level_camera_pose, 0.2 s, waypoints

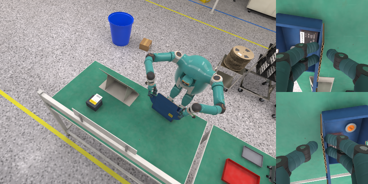R 270 1257 873, 23 95 -19, 71 -3 71, 11, tips 0 -15 145, 12 12 147, -12 13 147. L 505 1257 674, -23 95 20, -58 3 -82, 12, tips 0 16 146, 12 -13 147, -12 -12 147. Base. Camera 1464, 8 81 58, 99 -10 0
R568814468523595481571497571011t500500500i500500500m500500500 L626814419477595520442503418012t500500500i500500500m500500500 B500500500

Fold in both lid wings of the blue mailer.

R568815468523595480571498571003t500504500i500494500m500495500 L626815419477595520442503418002t500495500i500506500m500506500
